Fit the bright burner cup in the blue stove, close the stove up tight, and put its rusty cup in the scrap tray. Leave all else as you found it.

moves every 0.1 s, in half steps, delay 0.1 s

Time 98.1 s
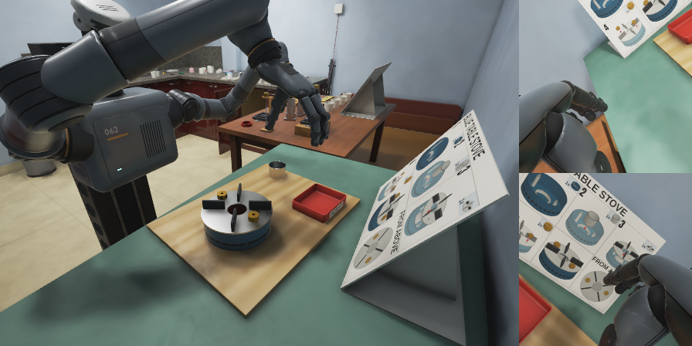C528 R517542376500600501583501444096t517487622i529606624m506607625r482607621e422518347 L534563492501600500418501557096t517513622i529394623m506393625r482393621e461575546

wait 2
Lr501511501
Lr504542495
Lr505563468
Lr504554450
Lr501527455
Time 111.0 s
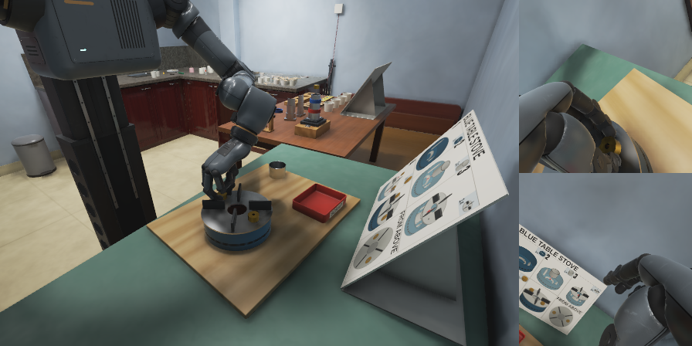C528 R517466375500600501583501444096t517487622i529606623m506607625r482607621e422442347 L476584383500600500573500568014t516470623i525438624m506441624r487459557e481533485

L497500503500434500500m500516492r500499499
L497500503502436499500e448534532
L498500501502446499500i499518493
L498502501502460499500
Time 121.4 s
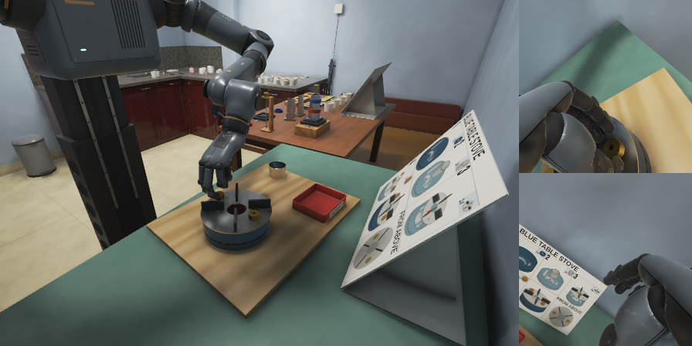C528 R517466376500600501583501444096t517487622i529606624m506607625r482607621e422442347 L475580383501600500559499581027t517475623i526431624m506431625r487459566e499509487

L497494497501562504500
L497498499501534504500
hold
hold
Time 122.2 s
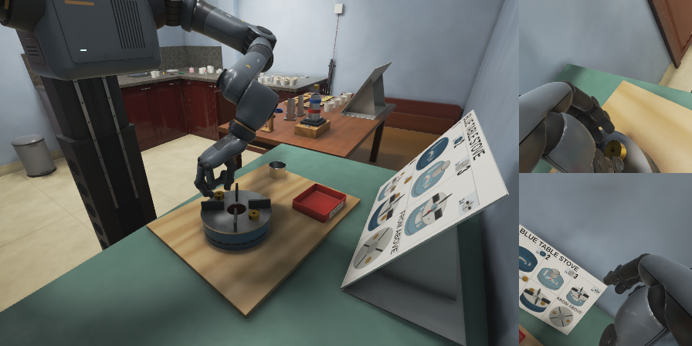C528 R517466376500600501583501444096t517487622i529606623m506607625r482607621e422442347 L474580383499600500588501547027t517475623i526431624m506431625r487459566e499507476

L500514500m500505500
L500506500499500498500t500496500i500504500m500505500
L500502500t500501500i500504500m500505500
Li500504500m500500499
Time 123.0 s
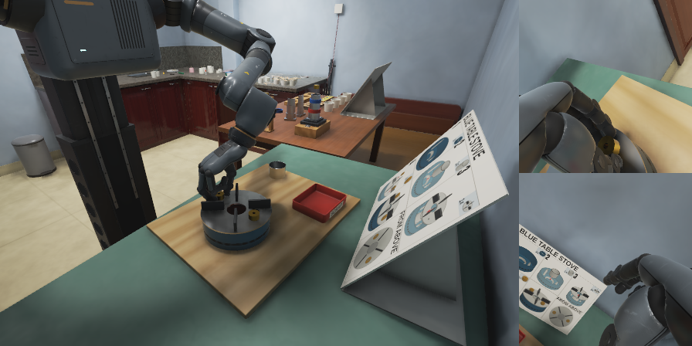C528 R517466375500600501583501444096t517487622i529606624m506607625r482607621e422442347 L475584383500600500582500557017t517471623i525436625m506437625r487459565e499509480

L501502502499416498500i499508498m500508497r500500497
L499500503498408501500t501485496i499510497m500510496r500500497
L498502501498406501500t502483495i499510497
L498502501500404500500t503482494r500500497
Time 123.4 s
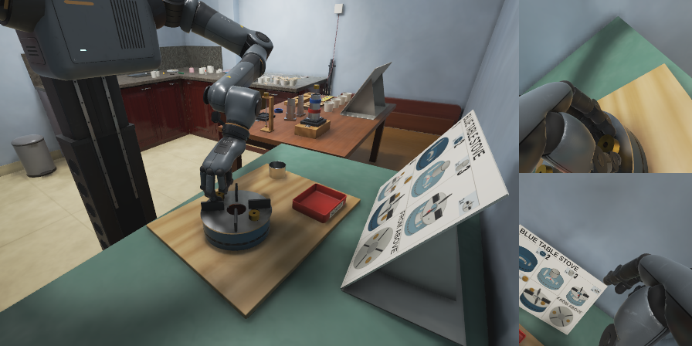C528 R517466376500600501583501444096t517487622i529606624m506607625r482607621e422442347 L474583383500600500534500594016t516469623i525436625m506437625r487459562e494516493

L500502500502394499500m500511495
L499502498502384499500r500499497
L499500498501380497500
L500498500501378497500
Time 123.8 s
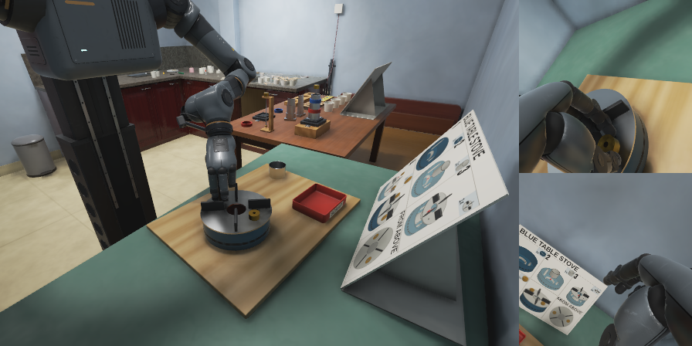C528 R517466376500600501583501444096t517487622i529606623m506607625r482607621e422442347 L475584383499600500467500595016t516470623i525436625m506438625r487459559e480533496

L500498500501380497500i499510497r500499498
L502498499501378497500e409548405
L502498499503380497500
L502498499504382499500
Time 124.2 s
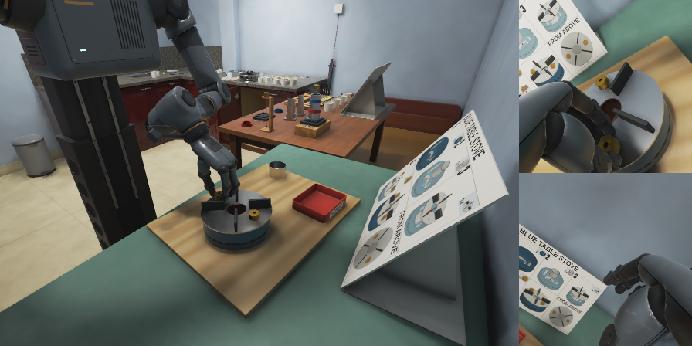C528 R517466376500600501583501444096t517487622i529606623m506607625r482607621e422442347 L475584383500600499403500524015t516470623i525437625m506438625r486458556e454549476

L500496500502402499500
L500496500502426499500t502485496i499507498m500508497e466492429
L500496500502458499500t501494499i500503499m500503499
L500494500t500501500i500499500m500499500
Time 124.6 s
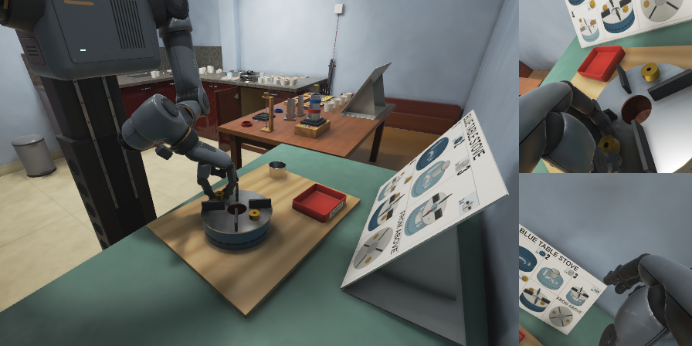C528 R517466375500600501583501444096t517487622i529606623m506607625r482607621e422442347 L475584383500600500407500464016t516470623i525437625m506438625r486458556e445549463

Lt500501500
Lt500501500i500498500m500498500
Lt500501500i500497500m500498500
Lt500504500i500495500m500495500r500500501
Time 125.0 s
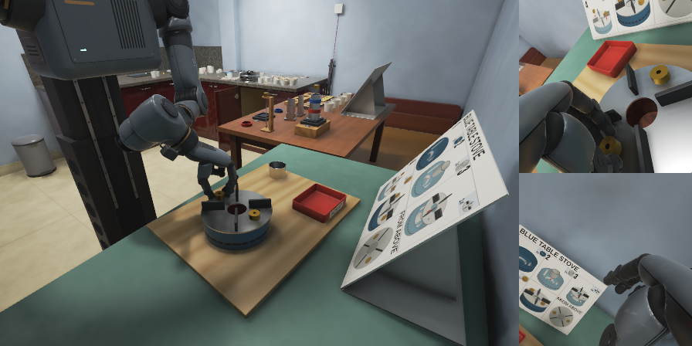C528 R517466376500600501583501444096t517487622i529606624m506607625r482607621e422442347 L475583383500600500409500458020t516473624i525435625m506436625r486458556e445548461

Lt501504499r500501505
Lt501502500i500498500m500496500r500503506
Lr500502507
L498498501500502500500r500501506
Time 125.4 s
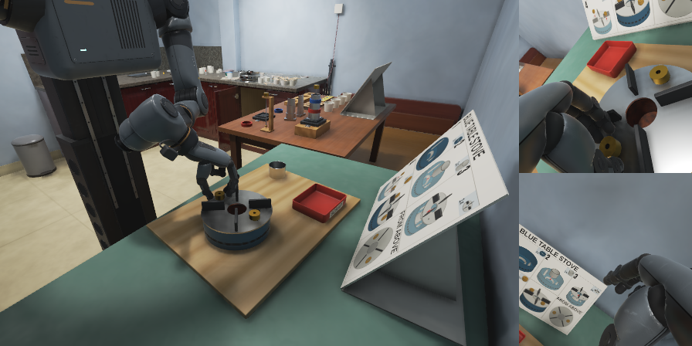C528 R517466376500600501583501444096t517487622i529606624m506607625r482607621e422442347 L475583383500600500409500458028t517476624i526431625m506431625r487460561e445548461

L498492501500522500500
L498484501500548500500e536502542
L501482502500578500500e559500570
L501484504501604502500r500500501e576490592
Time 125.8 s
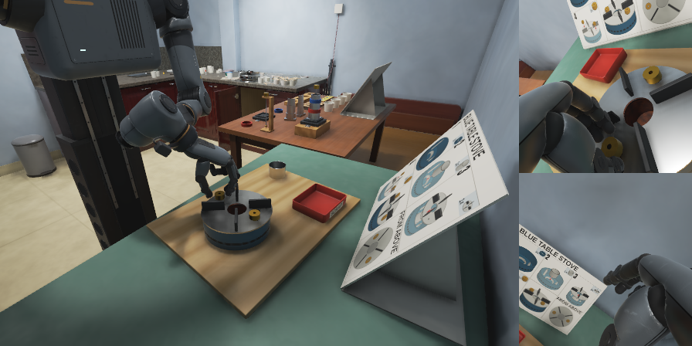C528 R517466375500600501583501444096t517487622i529606624m506607625r482607621e422442347 L475581383500600500402500481028t517476624i526431625m506431625r487460566e452549469

L499490504501618502500e584478604
L499496503499620503500e585462601
L499500503499620503500
L498500501499618503500e588432574
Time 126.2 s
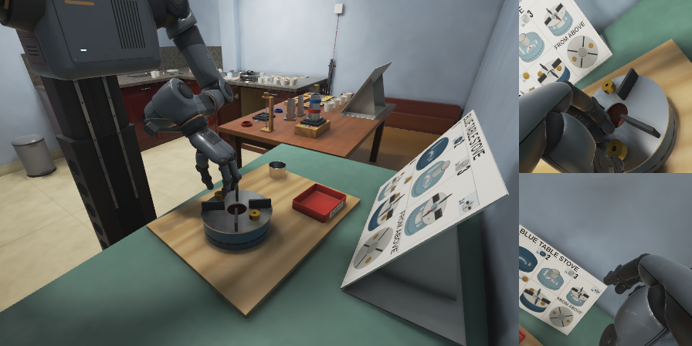C528 R517466376500600501583501444096t517487622i529606624m506607625r482607621e422442347 L475579383500600501415500553028t517476624i526431625m506431625r487460567e465544485

L500500500499618503500
L503500501499618503500
L504498501499612503500
L504498501499604503500
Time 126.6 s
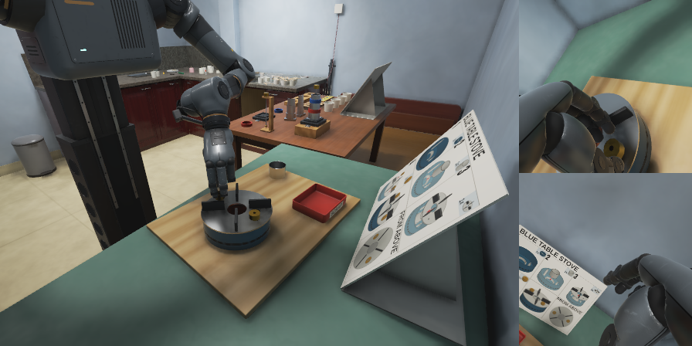C528 R517466376500600501583501444096t517487622i529606623m506607625r482607621e422442347 L474579383501600501487499599028t517476624i526431625m506431625r487460567e484528496

L504498499499598504500
L506498498501594504500
L503496497501592502500
L499496496499582503500
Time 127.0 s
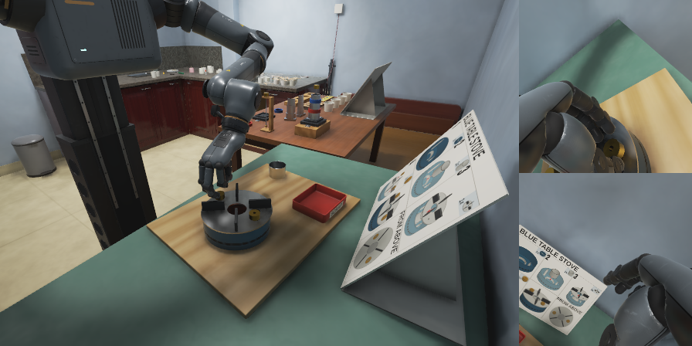C528 R517466376500600501583501444096t517487622i529606624m506607625r482607621e422442347 L475580384501600501564499577028t517476624i526431625m506431625r487460567e500506483

L499496496499564504500
L499496498501536504500
L497498499501512502500
L500498500500502500500
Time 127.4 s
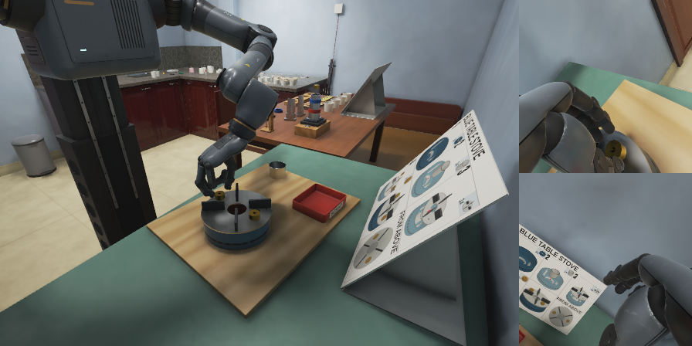C528 R517466375500600501583501444096t517487622i529606624m506607625r482607621e422442347 L475579383500600500588500547028t517476624i526431625m506431625r487460567e500506476

L500500500
L500502500
L502512499
L503522501t500496500i500503500m500504500
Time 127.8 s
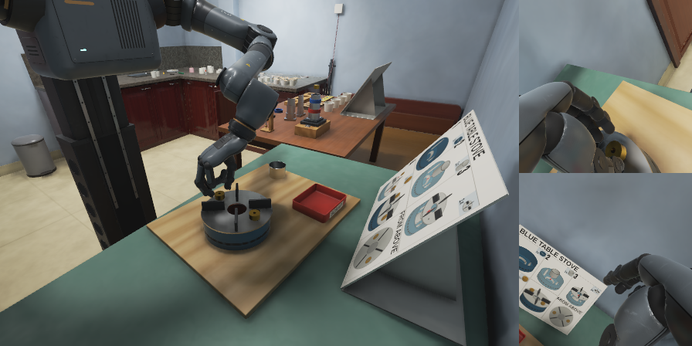C528 R517466376500600501583501444096t517487622i529606623m506607625r482607621e422442347 L475580383500600500588500547028t517476624i526431625m506431625r487460567e500507476

L501522502t500494500i500505500m500506500
L500514500
L500506500t500495500i500505500m500506500
Lt500499500i500503500m500501500
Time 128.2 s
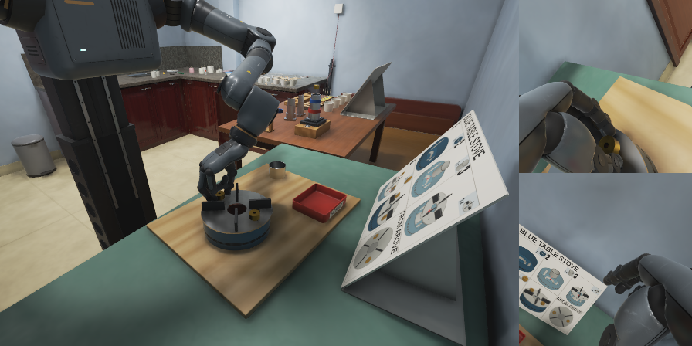C528 R517466376500600501583501444096t517487622i529606623m506607625r482607621e422442347 L475583383500600500588500547019t517471624i525435625m506435625r487460567e499508475

Lt500492498i500503499m500504498r500500499
L500502500500496500500t501485495i500506498m500507496r500500497
L500502500500476500500t502479493i499509497m500510496
L501502502502452499500r500500497
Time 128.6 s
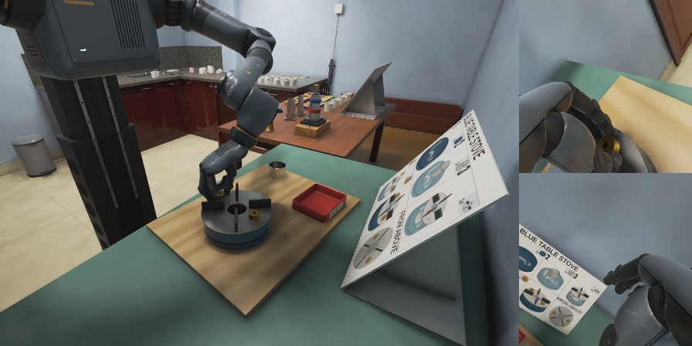C528 R517466376500600501583501444096t517487622i529606623m506607625r482607621e422442347 L475584383500600500585500553016t517469623i525437624m506437624r487460564e499508477

L501502502501428497500m500510496r500500497
L501502502499414498500i499509497r500500497
L501502502498410501500r500500497
L500502500498408501500e450574561
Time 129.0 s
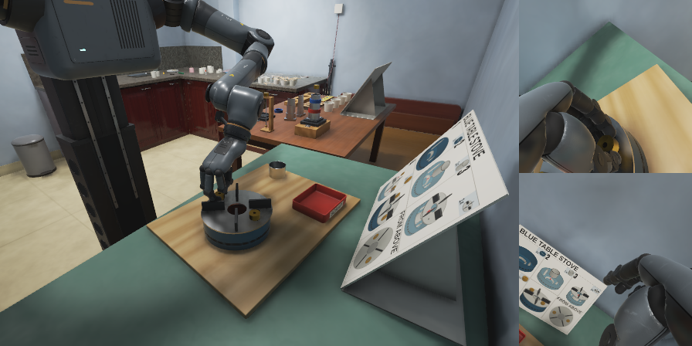C528 R517466376500600501583501444096t517487622i529606624m506607625r482607621e422442347 L475583383500600500549500587015t516469623i525437624m506437625r487460561e498509486

L500502500500402500500r500500497
L500502500501392497500
L499502498501384497500
L499500498501380497500r500499499
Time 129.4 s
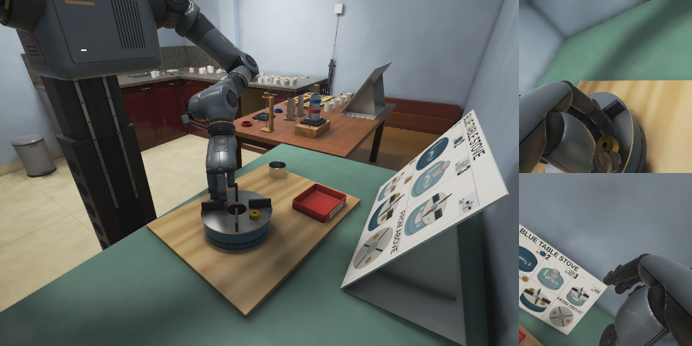C528 R517466376500600501583501444096t517487622i529606624m506607625r482607621e422442347 L475583383499600500467500595015t516469623i525437624m506436625r487460558e479533496

L502500499501378497500e402580446
L502498499501378497500
L502498499501380497500t503481494r500499499
L502498499501380497500e414532397
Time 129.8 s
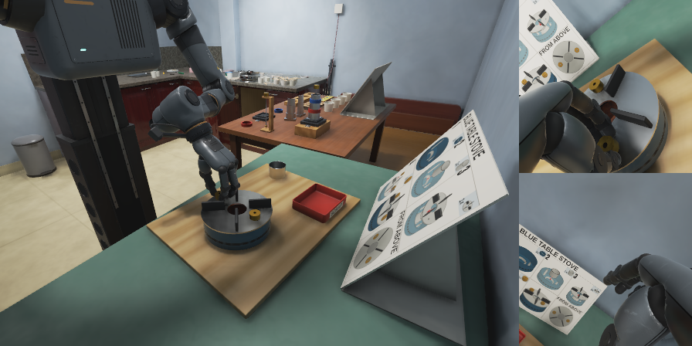C528 R517466376500600501583501444096t517487622i529606624m506607625r482607621e422442347 L475584383500600499406500535015t516469623i525437624m506437625r487459558e458547482

L502496499502382499500
L502496499502402499500
L500496500502426499500t502485495i499507498m500509496r500499500e464494428
L498496501502458499500t501494499i500502500m500503499
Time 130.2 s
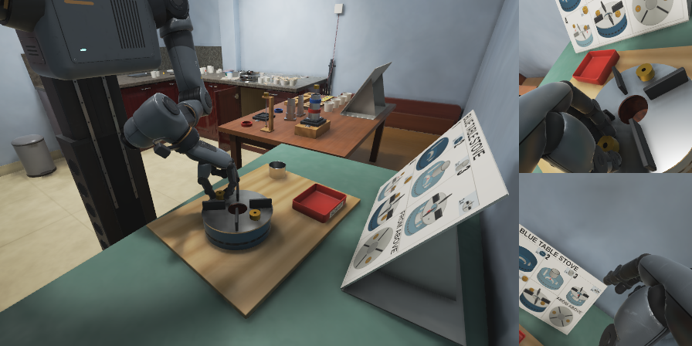C528 R517466375500600501583501444096t517487622i529606624m506607625r482607621e422442347 L475584383500600499407500464015t517469623i525437624m506437625r487458557e446549463

L498494501t500501500i500499500m500499500r500501500
Li500499500m500499500r500501500
Lt500502500i500498500m500499500
Lt500502500i500498500m500498500
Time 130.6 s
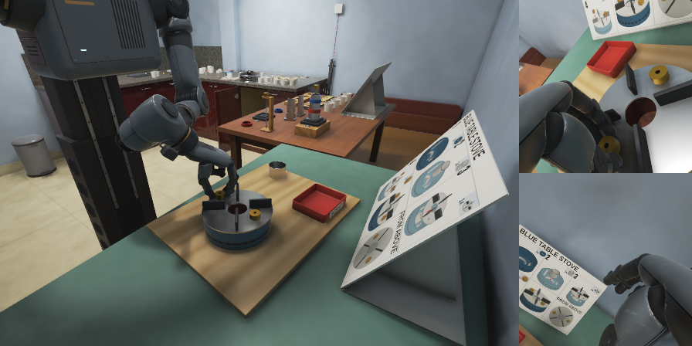C528 R517466376500600501583501444096t517487622i529606624m506607625r482607621e422442347 L475583383500600500409500458020t517471624i525435625m506435625r487459557e445548461

L500500500t500505500i500496500m500496500r500500501
Lt500504500i500496500r500501505
Li500497500
Li500499500r500501506
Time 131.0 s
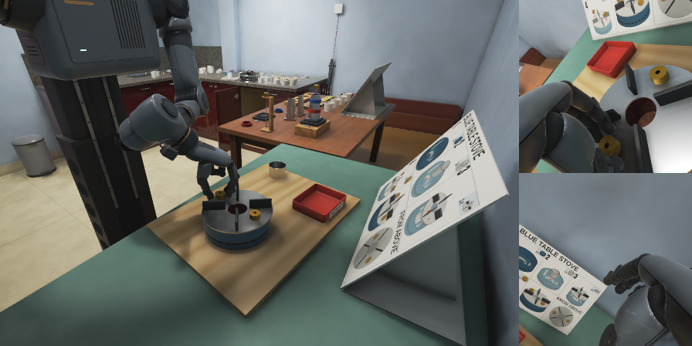C528 R517466376500600501583501444096t517487622i529606623m506607625r482607621e422442347 L475583383500600500409500458028t517475624i526431625m506431625r487460561e445548461

L500500500500502500500m500500499r500500505
L498492501500522500500r500500504
L498484501500546500500r500500503
L499482504501578502500e557500569
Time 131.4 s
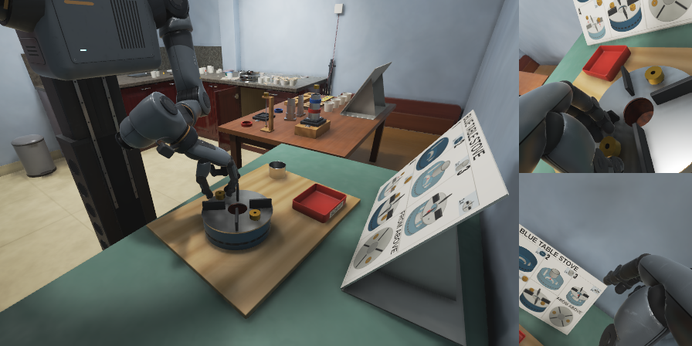C528 R517466375500600501583501444096t517487622i529606623m506607625r482607621e422442347 L475582383500600500405500469028t517476624i526431625m506431624r487460565e446549462

L499484504501602502500e577490591
L499490504500614500500e583476602
L501496502498618501500e585462599
L501500502499618503500
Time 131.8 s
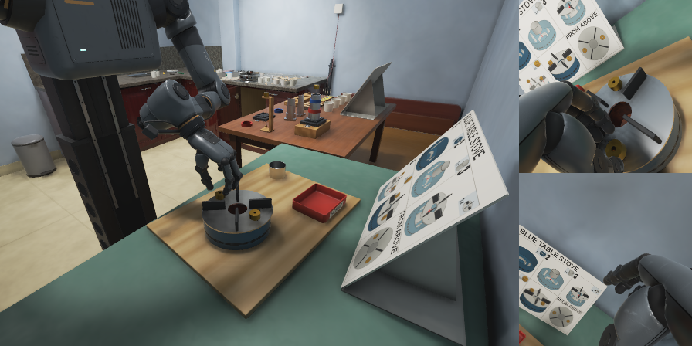C528 R517466376500600501583501444096t517487622i529606623m506607625r482607621e422442347 L475579383501600500414500552028t517476624i526431625m506431624r487460567e465544485

L499500503501618502500
L500500500499618503500e594416553
L500500500499618503500
L504498501499610503500
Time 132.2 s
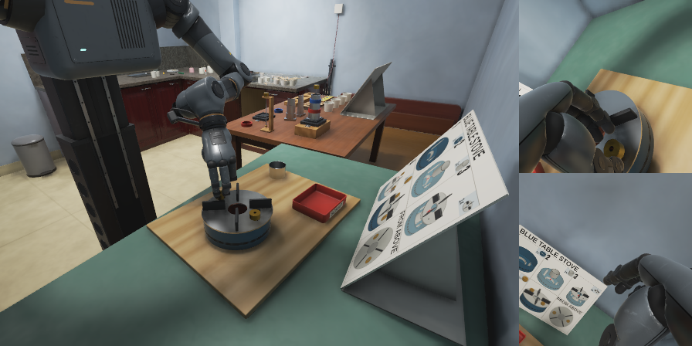C528 R517466376500600501583501444096t517487622i529606623m506607625r482607621e422442347 L474579383501600501485499599028t517476624i526431625m506431624r487460567e484528496

L504498501499602504500
L504498501499596504500
L506498498501596502500e549426440
L503498497501592502500
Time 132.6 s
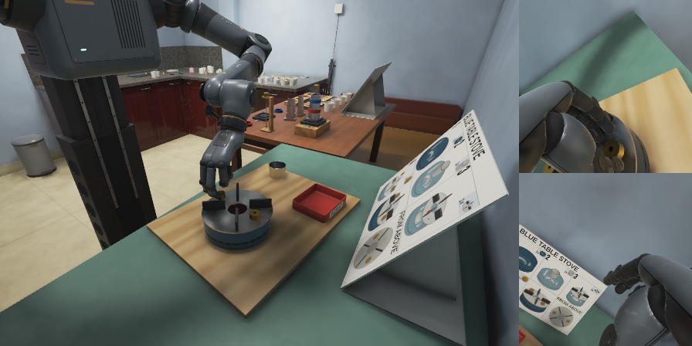C528 R517466376500600501583501444096t517487622i529606623m506607625r482607621e422442347 L475580384501600500547499588028t517476624i526431625m506431624r487460567e496512491

L499496496499580504500
L499494498499564504500
L499496498501538502500
hold
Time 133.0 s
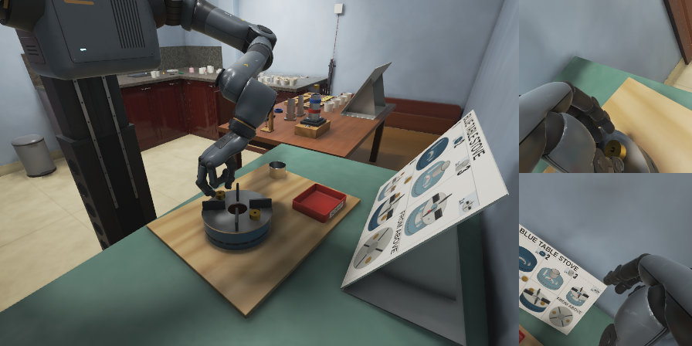C528 R517466375500600501583501444096t517487622i529606623m506607625r482607621e422442347 L475579383500600499586500551028t517476624i526431625m506431624r487460567e500506479

hold
L501512502
L501524502t500496500i500503500m500502500
L501524502t500494500i500505500m500504500
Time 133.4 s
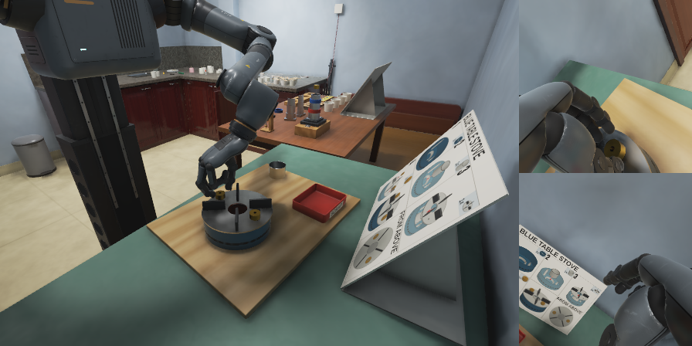C528 R517466376500600501583501444096t517487622i529606624m506607625r482607621e422442347 L475581383500600500587500550028t517476624i526431625m506431624r487460567e500507477

L500514500m500504500
L500506500t500495500i500505500m500504500
Lt500500499i500505500m500504500
Li500503500m500499500
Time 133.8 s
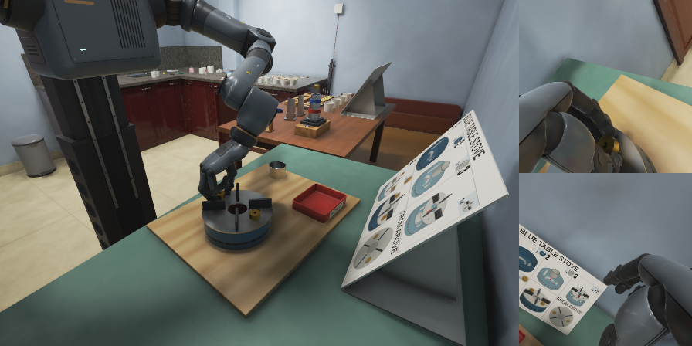C528 R517466376500600501583501444096t517487622i529606624m506607625r482607621e422442347 L475583383500600500587500550018t517471624i525436625m506435624r487460567e499508477

L500500500500496500500t501492498i500503499m500502499r500500499
L501500502500476500500t502484496i500505498m500505498r500500497
L501500502500452500500t502481495i499507497m500507497
L501502502500430500500t501487497i500506498m500506498r500500497
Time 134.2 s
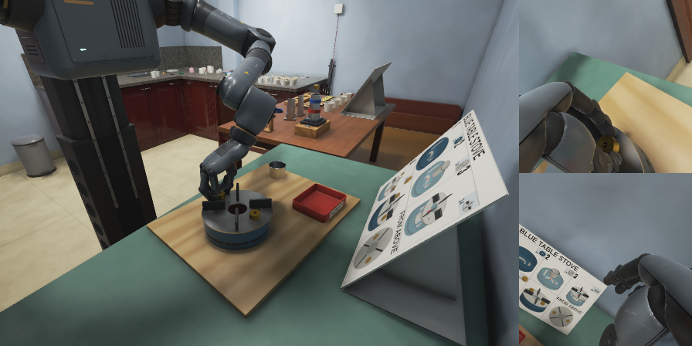C528 R517466375500600501583501444096t517487622i529606623m506607625r482607621e422442347 L475584383500600500576500564016t517469623i525437625m506435624r487460564e499509481

L501500502499416498500t502487496i499507498m500507498r500500497
L498500501499410498500t502484495i499509497m500508497r500500497
L499502498500408500500t503483495i499510497r500500497
L499502498500404500500m500510496r500500497
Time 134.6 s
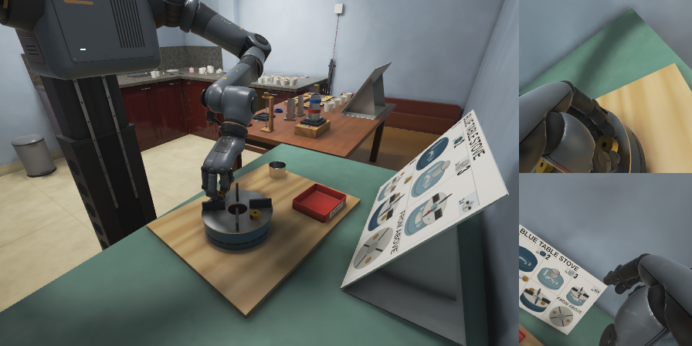C528 R517466376500600501583501444096t517487622i529606623m506607625r482607621e422442347 L475583384500600500524500597015t515467623i525437624m506435625r487460561e493516493

L499502498502394499500
L499502498502386499500r500499498
L502500499501382497500r500499498
L502500499501380497500
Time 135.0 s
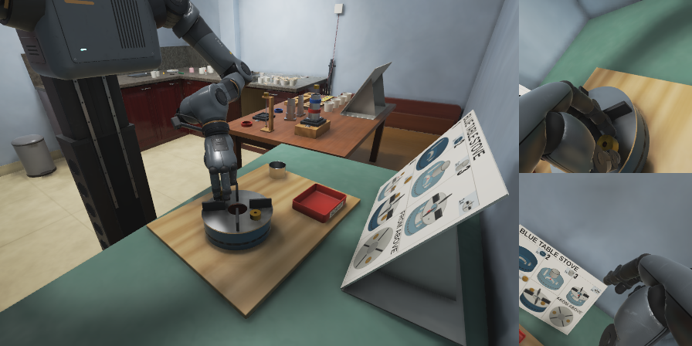C528 R517466376500600501583501444096t517487622i529606623m506607625r482607621e422442347 L475583383499600499456500590015t516467623i525437625m506435625r487459558e479533496

L502500499501380497500e406568421
L502498499504380499500t503483494m500510496r500499499
L503498501504380499500
L503498501502384499500e421514392
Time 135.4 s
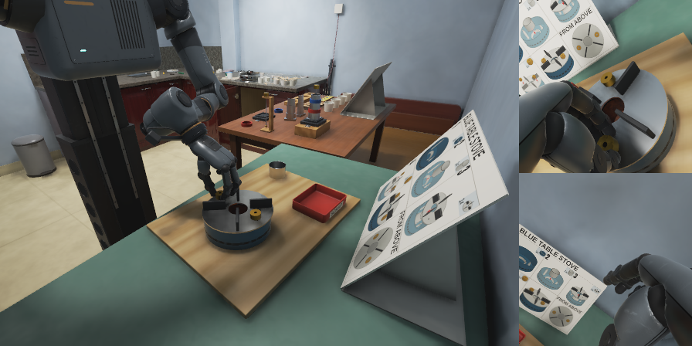C528 R517466376500600501583501444096t517487622i529606623m506607625r482607621e422442347 L475584383499600499401500512015t516468623i525437625m506436625r487458557e454549476

L500496500502404499500
L500496500504428499500t502486496i499508498m500508497r500499500e466492429
L498496501502460499500t501495499i500503499m500503499r500499500
L498494501502486499500t500501500i500499500m500499500r500501500
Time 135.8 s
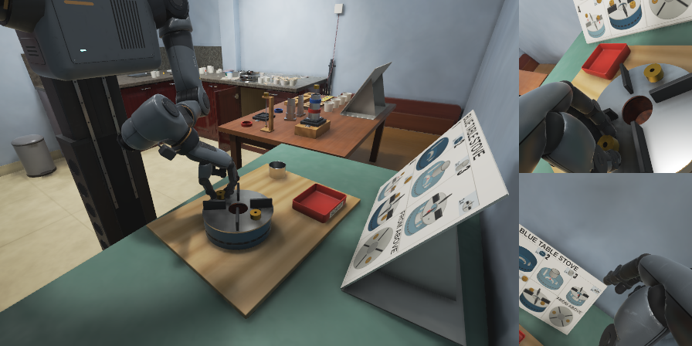C528 R517466375500600501583501444096t517487622i529606624m506607625r482607621e422442347 L476584383500600500408500460015t517468623i525437625m506435625r486457556e445549463

Lt500501500i500499500m500499500r500501500
L498496501500500500500t500501500i500498500m500498500
Lt500502500i500498500m500498500
Lt500505500i500496500m500496500r500500501
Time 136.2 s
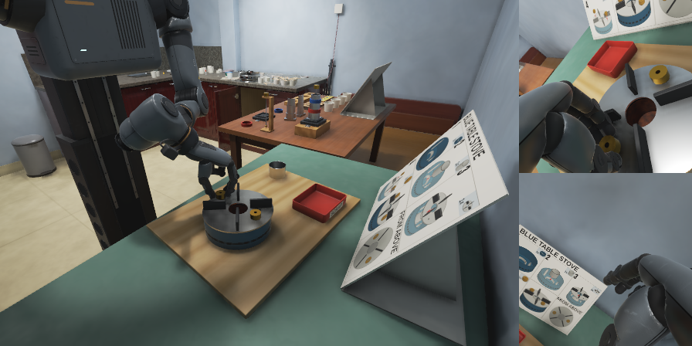C528 R517466376500600501583501444096t517487622i529606623m506607625r482607621e422442347 L475583383500600500409500458020t517470624i525434625m506433625r487458557e445548461

Li500496500r500501505
Li500497500m500499500r500500506
Li500499500r500500506
L501500502500502500500r500501505
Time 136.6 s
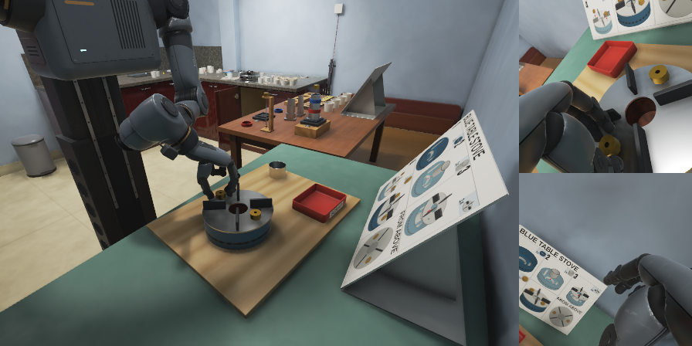C528 R517466376500600501583501444096t517487622i529606623m506607625r482607621e422442347 L475583383500600500409500458028t517475624i526430625m506430625r487459562e445548461

L499492503500522500500r500501504
L498484501500546500500r500501503
L501482502500576500500e554498568
L501484502501602502500e576490592
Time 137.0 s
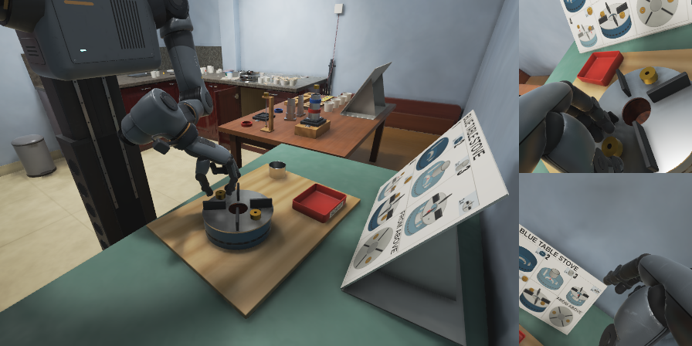C528 R517466375500600501583501444096t517487622i529606624m506607625r482607621e422442347 L475581383500600500402500481028t517475624i526431625m506431625r487460566e448549465

L499490504501614502500e583478602
L499496504499616503500e585466599
L499500503499618503500
L500500500498618501500
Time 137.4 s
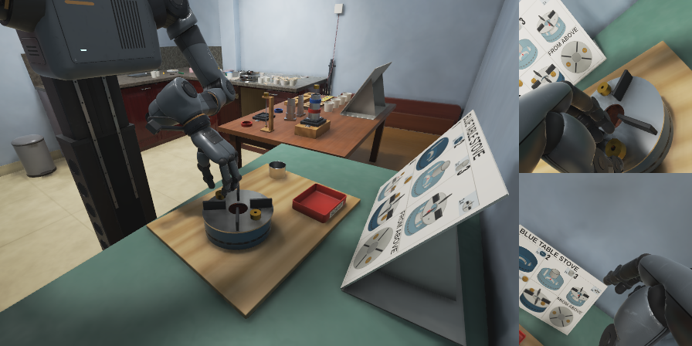C528 R517466376500600501583501444096t517487622i529606624m506607625r482607621e422442347 L475579384500600501427499568028t517475624i526431625m506431625r487460567e469542489

L500500500499616503500e592418554
L503500501499616503500
L504498501499610503500
L504498501499604503500
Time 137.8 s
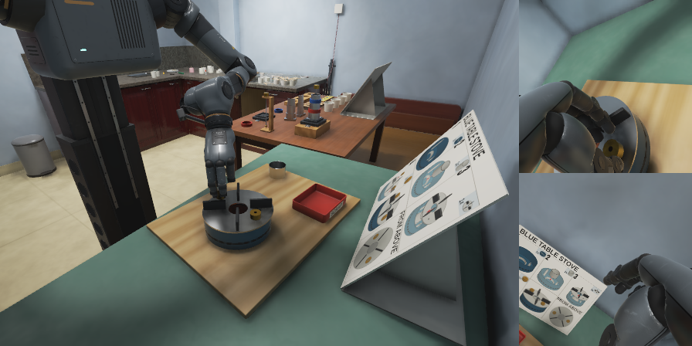C528 R517466376500600501583501444096t517487622i529606624m506607625r482607621e422442347 L475579384501600501493499600028t517475624i526431625m506431625r487460567e483529496

L504498501499600504500
L506498500501598504500
L505496496499592503500e529454434
L501496496499578503500
